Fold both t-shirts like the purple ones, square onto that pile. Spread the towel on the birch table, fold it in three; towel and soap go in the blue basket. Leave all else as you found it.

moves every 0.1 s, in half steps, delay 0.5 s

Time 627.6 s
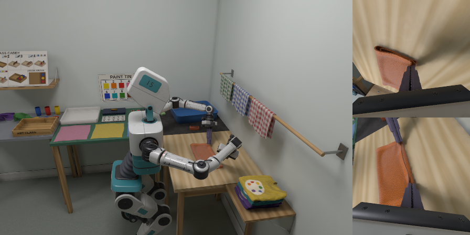C526 R579751593479585549592534480002e537707511 L568751646498585447579534551003e501693712

R510502494500500500510 L509502508501500502510
R510500494 L509500508
R510500494500500500516 L508500506500498500516
R510500494499500496500 L508502509500498497500
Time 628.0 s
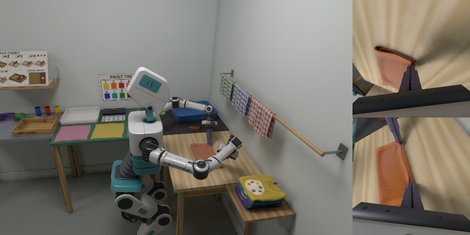C526 R579751592479585549592534479002e537707511 L569751647498585447579534551003e501693712

R510502494498502494500 L509502511503498495500
R513502491498504491500 L512502514505498493500
R517502489498502491500 L516502515506496492500
R520500486497504490500 L517500517506496492500
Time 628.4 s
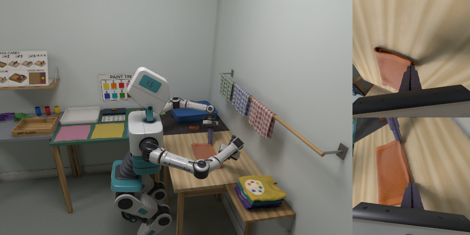C526 R582751591479585549592534480007e537707512 L571751648498585447579534551003e502693711

R522496486497504487500 L517496520507496489500
R522488486498504486500 L517488520508494488500e489480509
R520480486497504487505 L516480518508496488505
R511472482495504488500 L507472515509504489500
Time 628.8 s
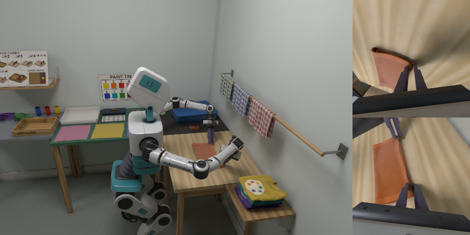C526 R584752589484586548593530478018e537706511 L573752651502586449580530553019e502693711

R500470482492502488509 L495472512512510492504
R494468481490502488500 L490468513513514491500
R492466481487502488508 L486466514515518490505
R487466485487506490500 L483464517515522493500
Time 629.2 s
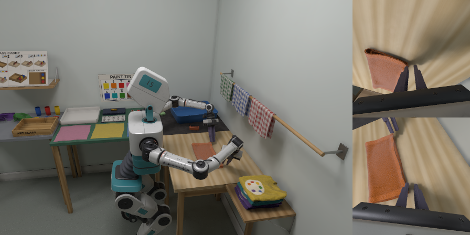C526 R589750586494588547595520475018e536705509 L577750655511588454580520557024e500691713

R482470489486510493510 L479466515513524494505
R481474493487514498500 L476468515512526498500
R477476498490516501508e498470501 L473470515508526501505
R478482505491512502500e492440499 L478478511507522502500
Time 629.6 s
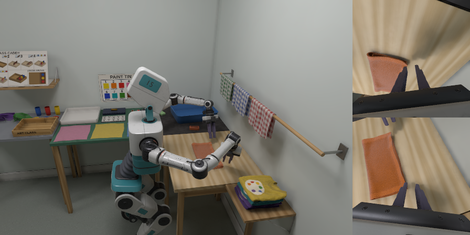C526 R589743582503591541595509472035e534701505 L576743658514591461585509552033e498687714

R481488506493508501500e482404500 L481486508506516500500
R481492506494506502500e472386508 L484488506504514499500
R483492501495508504507e466382519 L484488509506512500503
R481492503494510502500e460382534 L479486510506514500500
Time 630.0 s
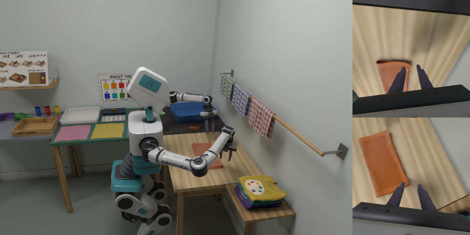C526 R585736580510594531593502463053e533696503 L571736662511594468594501535043e496682714

R484492500493512501500e460398539 L478488508504516502500
R492494497e475442526 L487492506503510500500
R499500496498504501500e491482508
hold
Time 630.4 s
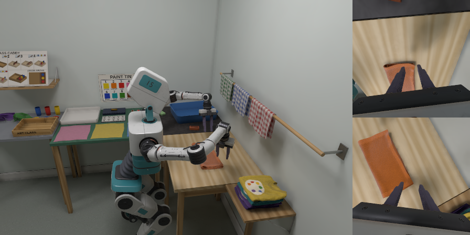C526 R581734582511596525590501457060e529677504 L567732663507595470597500523046e495680715

hold
R494500502499492498500 L495502491500504500500
R491500505499484498500 L490502485500508500500
R487500506500482500500 L487502479500510500500
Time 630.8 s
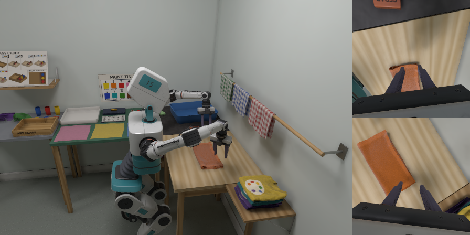C526 R578732582512597521587500451060e522657511 L564730665505596473599499514046e494679715

R485502507501480502500 L486504478501510502503
R484504509500476500500 L485506476501512502500
R483506511500474500500 L485508473500514500505e503494495
R482506513500472500500 L484510472500514500500
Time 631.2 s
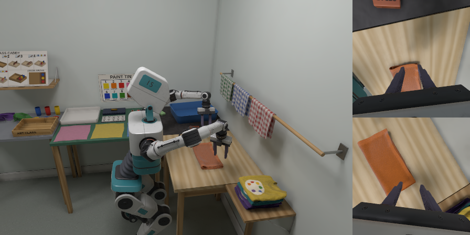C526 R577733582511597521589500454060e522657511 L563730664504596473599499512046e494679715

R479508513500472500500 L483510470500514500500
R479510513500470500500 L484514469500516500500
R479510515500468500500 L485516470502516499504
R479512515500468500500 L487520472502516499500
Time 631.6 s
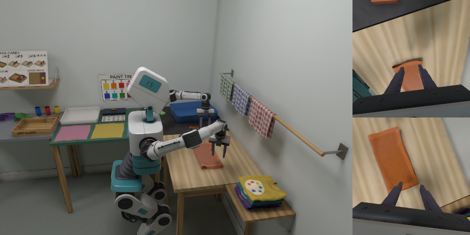C526 R574733584508597523595500469060e522658510 L560731659501596473600500504051e495679714

R479516515500468500500 L487522472501516502500
R480518517501468502500 L487522472501516502500
R480518517501468502500 L487524472500516500503
R480518517500468500500 L488526473500518500500
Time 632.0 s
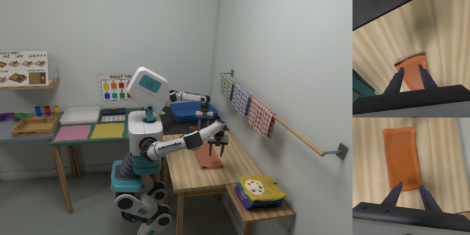C526 R570735586502597524600500492060e524660510 L556734652498596474600500492055e496679713

R480520517500468500500 L491526474500516500500
R483522517500470500500 L493524477502516499500
R485522516500470500500 L495524478502514499503
R485522516500472500500 L495526478500512500500
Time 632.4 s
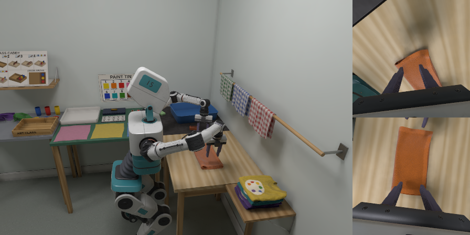C526 R565739590496597524599500516060e527663512 L553739646495597475598500480058e499680711

R485524516500474500500 L494526481501508502500
R485528513500476500500 L496526483
R489530512500478500500 L497528484
R491534511500480500500 L498528486e505506496
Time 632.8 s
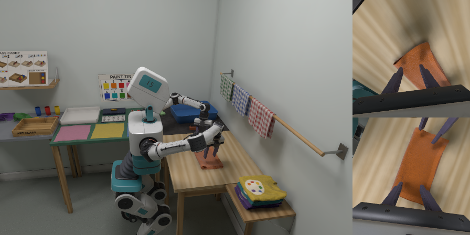C526 R561743594490597522592500540060e530666514 L551744641493597477595499467061e502683709

R492532509502484499500 L499524490e503504497
R495520507 L500512494
R497508503500498500500
hold
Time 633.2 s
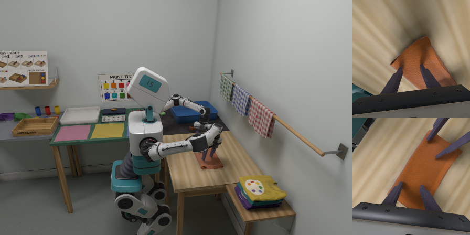C526 R558749597486597519582500557060e533669518 L550750636491597478593500463061e505685706

hold
R487504498 L489502496
R475504495 L476502494
R468504493 L466502494
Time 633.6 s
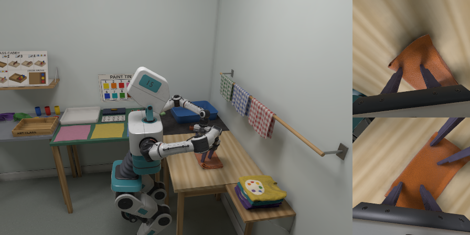C526 R557754599485597519576500564060e535672520 L550754635491597478593500463061e506686705

R462502493 L462502496
R457502492e487486485 L458502494
R457504489 L457502492
R472502492 L472502495498500501500
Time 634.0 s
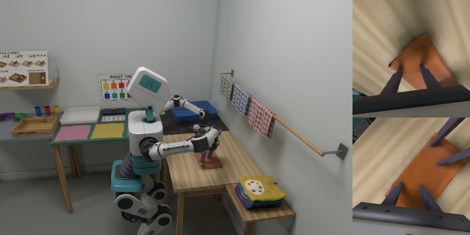C526 R555754599485597518576500565060e534672520 L549754634491597478593500463061e505686705

hold
hold
hold
R485504497 L485504497
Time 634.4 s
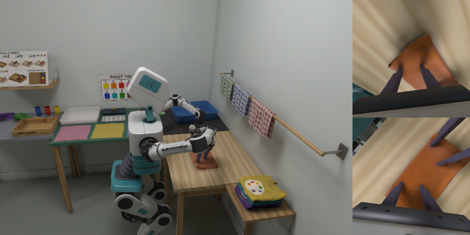C526 R547754597485597519576499565060e532670517 L540754633492597478593500463061e503686708

R469504495 L471504496e492492506
R459502492 L461502494
R455502491 L454502492
R451504489 L450502490
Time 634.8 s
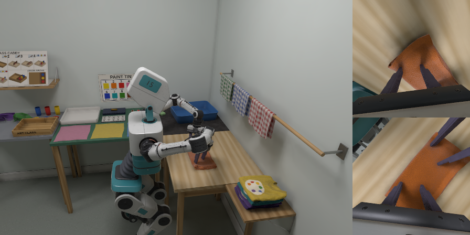C526 R545754597485597519576499565060e531669515 L538754632492597477593499463061e502686710

R446502489 L445502491
R443502488 L444502490
R443502488 L443502488
R443504488 L443502491
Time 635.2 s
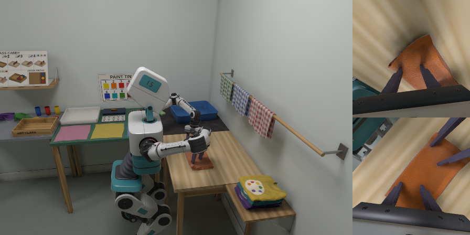C526 R538754596485597519576499565060e530668514 L532754631492597477593499463061e500684711

R443504488 L444502493
R447502490 L448502492e493490504
R451502489 L453502491e494488502
R458502491 L457504492
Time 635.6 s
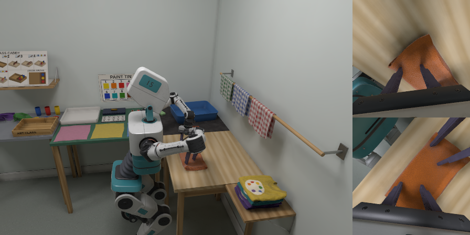C526 R527754594485597519576499565060e527666510 L521754629492597477593499463061e498684713

R465502493 L465502493
R479502497 L479502497
hold
hold
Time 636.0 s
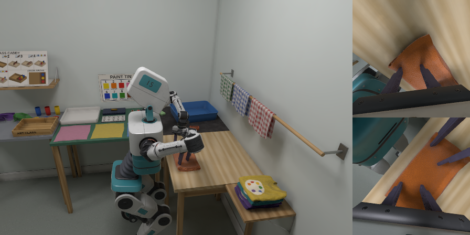C526 R516754591485597519576499565060e525663508 L509754627492597477593499463061e496682715

hold
R499498498e498492501 L498498501
R499486498e498478501 L498486501e500484500
R499468498e500466500 L498468501e500466500
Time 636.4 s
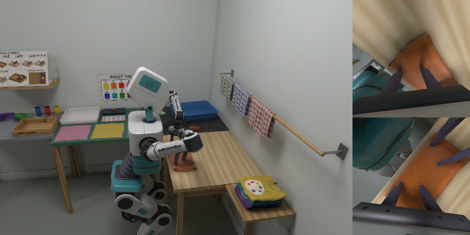C526 R510754590485597519576499565060e524662508 L504754626492597477593499463061e495681715

R500454500e500456500 L500454500e500456500
R500450500e499454498 L500450500e500454500
R500454500e500456500 L500454500e500456500
R500464500e503458503 L500464500e502458499
R500478500e503472503 L500480500e502474499
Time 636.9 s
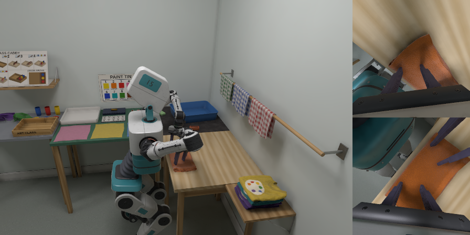C526 R510752590485597518576500565060e523660508 L503752626491597477593500463061e495679715

hold
R500500500
L500498500
hold
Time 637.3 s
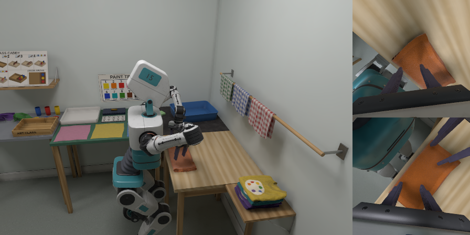C526 R510742590485597518576500565060e523650507 L503742626491597477593500463061e495669715

hold
R506498492500490497500 L505496512503504500500
R510498484502482496500 L511492525503508500500
R513498481502478496500 L513490531503508500500
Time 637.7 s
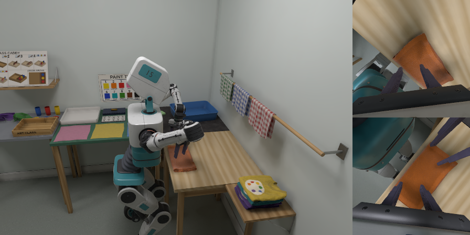C526 R510739590484597518576500565060e524647508 L503740626491597477593500463061e496666715

R512498480500476494500 L516492534506508500500
R512496480500476494500 L517490535506510500500
R513496478502476493500 L517490538506510500500
R515498477502474493500 L518488543506512500500
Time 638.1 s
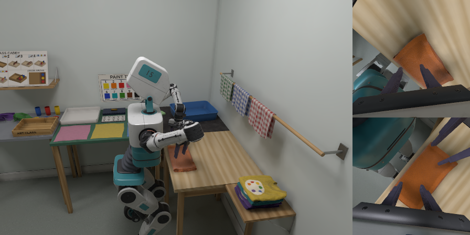C526 R510739590485597518574499567060e523647507 L504739627491597478592500462061e495666715

R513498478500474494500 L518488545508512501500
R516496479500474494500 L520488548508512501500
R515496477502472493500 L523488549507512499500
R515498477502470493500 L522488550507514499500
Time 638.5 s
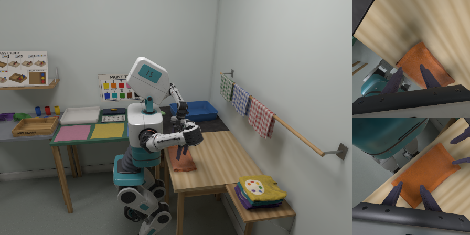C526 R513738585485598517561496579060e522650502 L507737634489598482590502456061e492667718

R515498477502470493500 L523488554508514501500
R515496477502472493500 L524488556508514501500
R515496477501470492500 L524488556508514501500e488492505
R513498478501468492500 L525488557508516501500
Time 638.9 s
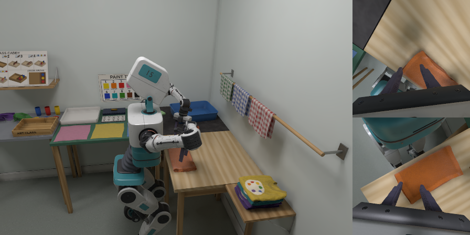C526 R516738580487598515544492589060e520653497 L511734644487598488585504448061e488667721

R513498478502470493500 L525488560510516499500
R515498477502470493500e484506482 L525490560511516501500
R514498480501468492500 L526490562510516502500
R514498480501468492500 L526490562508514501500
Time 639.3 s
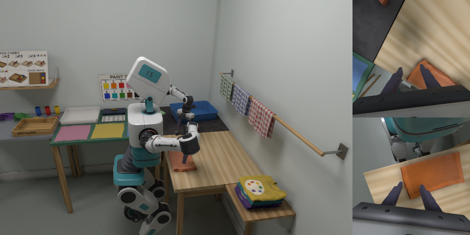C526 R519737575489598514522488597060e518656492 L516732656486599494579507439061e485667723

R512498480502468493500 L528492563507512499500
R512496480503468492500 L529492562506514500500
R513498481501468492500 L528492563506514500500
R513500481500468494500 L526490565507512499500
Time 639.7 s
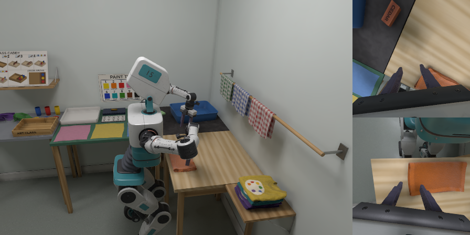C526 R522737570491599513498486599060e515659488 L522729669485599502571512431061e483667725

R511498482500466494500 L528490563507512499500
R510498481502466493500 L528492563506514500500
R511498482500468494500 L528492563506514500500e499494498
R510498484500468494500 L528492563507512499500e499492498
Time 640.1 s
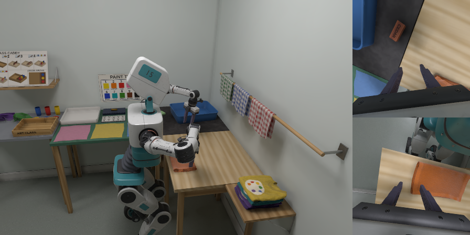C526 R525736566494599513472486595060e512662484 L528727683485599508563516424061e481667726

R510498484500468494500 L529492562507512499500
R510500484500468494500 L526494562506512500500
R510500484502468496500 L525496560506512500500
R508498485502468496500 L525496557507512499500
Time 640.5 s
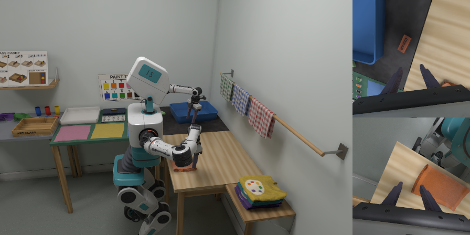C526 R528736562496599513448487585060e509665481 L534725697486598513555519419061e480668727

R508498485500470494500 L525496557507512499500
R508498485500470494500e488502492 L524496556506512500500
R508500488500470494500 L523496554506512500500
R508500488500472494500 L523498551506510500500
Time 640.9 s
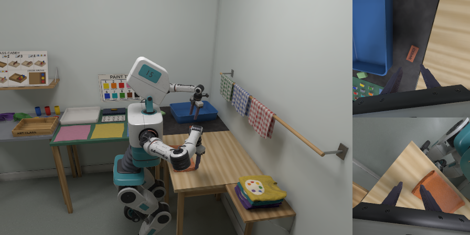C526 R530735558497599513429489569060e507667479 L541723711487597518547522415061e480667726

R507500486499472496500 L520500548506510500500
R507498489502472496500 L519502544506508500500e508494494
R507498489502472496500 L519506544504506499500
R507500489500474494500 L518510540504506499500
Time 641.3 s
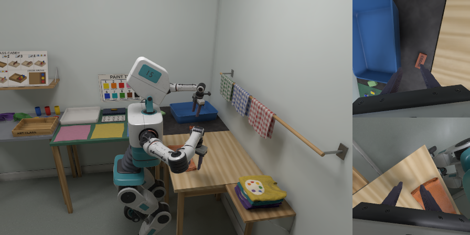C526 R532735554498599513414491550060e504669476 L546722723488597523539526412061e482668726

R505500490499476496500 L517518538503506500500
R503500492500476497500 L514518535503504500500
R505500493500476497500 L514518532503504500500
R503500492502478496500 L512518529503504500500
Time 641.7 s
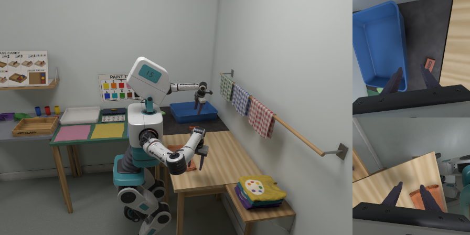C526 R533735552498599513405495530060e502671475 L551722734489596527532529410061e484667724

R505500493502480496500 L509516526503504500500
R502500496500488497500 L506508516
L504502505
hold
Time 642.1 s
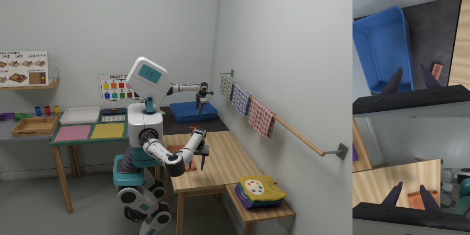C526 R535735550499599513401498510060e501672474 L554726743490595529529531409061e486669723

hold
L500508503502500499497
L500518506500500500492
L499526508
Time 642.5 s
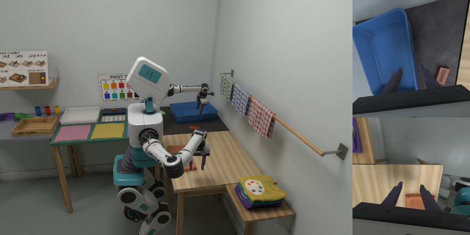C526 R535735548500599514400500496060e500673473 L556729748490595531526532409061e488670722

L502530509499500498487
L501532510
L498534510500500500495
L499536511
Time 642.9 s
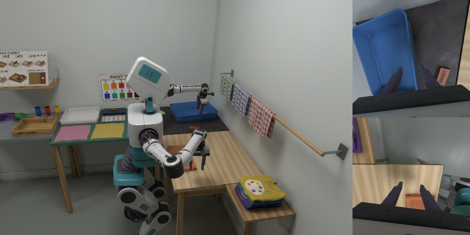C526 R535735548500599514400500496060e500673473 L557729748491594532526533409061e488671722

L499536511500500500496
L501534510e500506500
L501530510502500499497
L501524507
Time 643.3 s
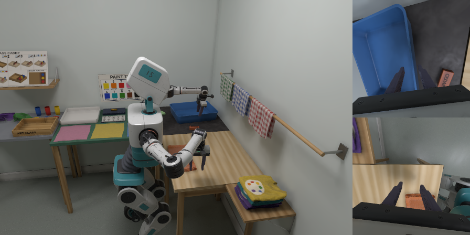C526 R535735548500599514400500496060e500673473 L557736750491595531526532409048e488674723

L500522506
L501512504
hold
hold
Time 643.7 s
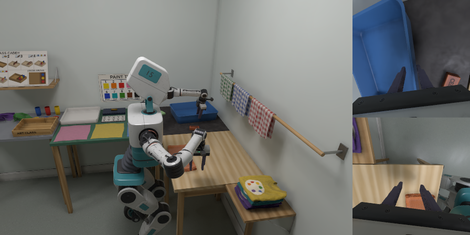C526 R535735548500599514400500496060e500673473 L556744752491595531526532409039e488676723

L499500498500502500485
hold
hold
hold
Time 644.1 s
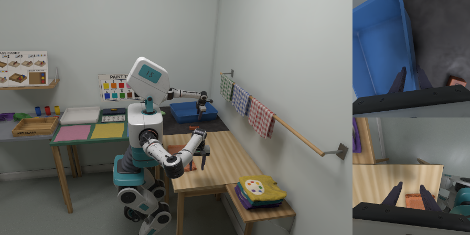C526 R535735548500599514400500496060e500674473 L557748754491595531526533409036e488678723

hold
hold
L500500500500500500480
hold
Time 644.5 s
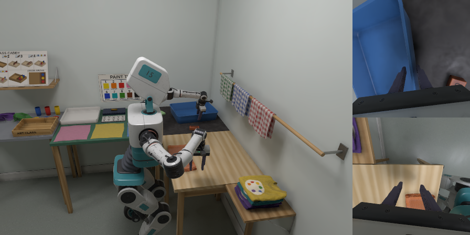C526 R535735548500599514400500496060e500674473 L557748754492595532526533409036e488678724

hold
L501498502501500502500
hold
hold
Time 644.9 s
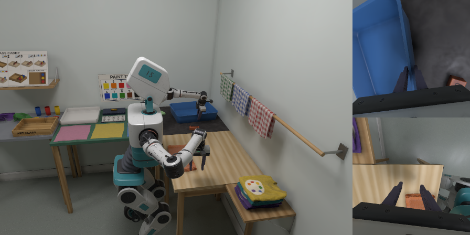C526 R535735548500599514400500496060e500674473 L557748754492595531526532409014e488678724

hold
L500490500501500502500
L499484498498500501500
L500478497496500498500
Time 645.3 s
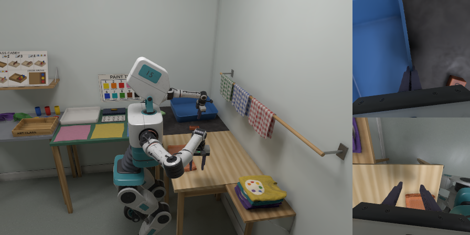C526 R535735548500599514400500496060e500674473 L557748754492595530526531409003e488678724

L497476497496500498500
L497472497496500498500
L499470496497500500500
L499470496497500500500
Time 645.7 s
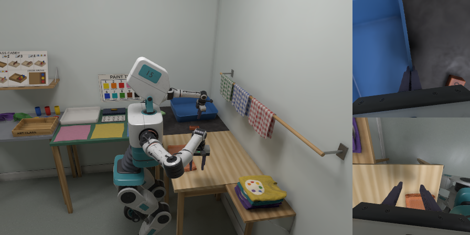C526 R535735548500599514400500496060e500674473 L557748754492595529526530408003e488678724

L498472494496500498500
L496474495496498498500
L496474498496500498500
L497478497496500498500
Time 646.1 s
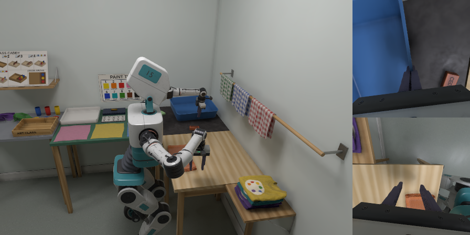C526 R535735548500599514400500496060e500674473 L556742753494597523526524406003e487677724

L497482497
L499490498501500502500
L500494500
L500498500503500500500
